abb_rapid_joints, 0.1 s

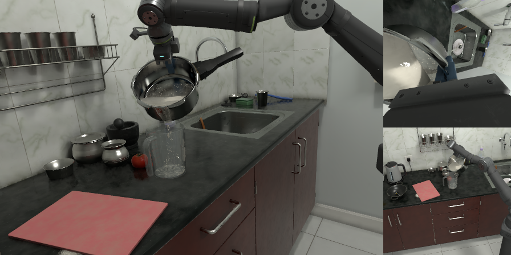R joints 14 60 21 -41 99 -4, 703 -314 467, -19 -63 -76, -22 -72 65, 3. Camera 769 630 528, -12 -95 -28, -99 15 -8
MoveAbsJ [13.5,59.5,20.9,-41.4,99.4,-3.7], vmax, fine, tool0;
g_MoveTo 2.9;

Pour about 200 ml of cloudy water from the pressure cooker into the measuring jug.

MoveAbsJ [13.6,59.7,19.6,-40.1,100.5,-4.5], vmax, fine, tool0;
g_MoveTo 0.4;
